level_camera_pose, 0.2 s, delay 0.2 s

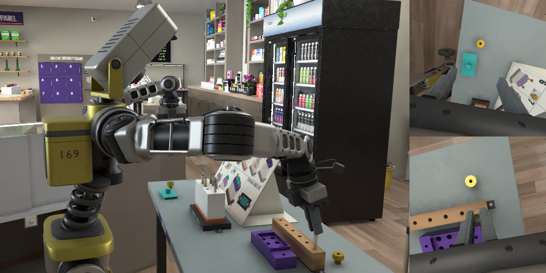R 273 373 928, 28 96 7, 25 0 -97, 12. L -132 257 1562, 0 100 0, 97 0 24, 72. Base. Camera 479, 0 16 99, 100 -1 0
R568593482528596507525500403012 L467564641500600500597500524072 B500500500

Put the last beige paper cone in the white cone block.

R568591482528596507525500403009
